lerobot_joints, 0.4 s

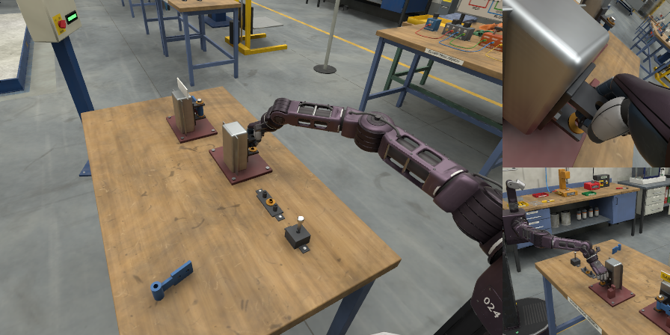R joints 114 77 -123 46 80 -54 46, 433 -702 79, 12 4 -99, 35 -94 1, 0, tips 14 40 99, 20 44 102, 4 37 98, -8 33 53, -17 33 48. Torso joints 588. Base. Camera 637 127 681, -18 -75 -64, -98 21 3
{"j1.pos": 113.7, "j2.pos": 76.6, "j3.pos": -123.0, "j4.pos": 45.6, "j5.pos": 80.1, "j6.pos": -53.9, "j7.pos": 46.1, "grip.pos": 0, "thumb_x.pos": 13.9, "thumb_y.pos": 39.7, "thumb_z.pos": 98.6, "index_x.pos": 19.7, "index_y.pos": 44.2, "index_z.pos": 101.8, "middle_x.pos": 4.2, "middle_y.pos": 37.3, "middle_z.pos": 97.8, "ring_x.pos": -8.3, "ring_y.pos": 33.5, "ring_z.pos": 53.0, "little_x.pos": -17.4, "little_y.pos": 32.6, "little_z.pos": 47.7, "t1.pos": 588.2, "forward.pos": 0.0, "left.pos": 0.0, "turn_left.pos": 0.0}

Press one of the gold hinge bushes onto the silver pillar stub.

{"j1.pos": 111.8, "j2.pos": 76.1, "j3.pos": -122.8, "j4.pos": 44.2, "j5.pos": 81.9, "j6.pos": -52.8, "j7.pos": 45.3, "grip.pos": 0, "thumb_x.pos": 15.6, "thumb_y.pos": 52.0, "thumb_z.pos": 93.7, "index_x.pos": 17.6, "index_y.pos": 36.8, "index_z.pos": 99.6, "middle_x.pos": 4.3, "middle_y.pos": 38.4, "middle_z.pos": 99.6, "ring_x.pos": -8.2, "ring_y.pos": 33.4, "ring_z.pos": 49.9, "little_x.pos": -16.7, "little_y.pos": 33.8, "little_z.pos": 44.8, "t1.pos": 588.3, "forward.pos": 0.0, "left.pos": 0.0, "turn_left.pos": 0.0}
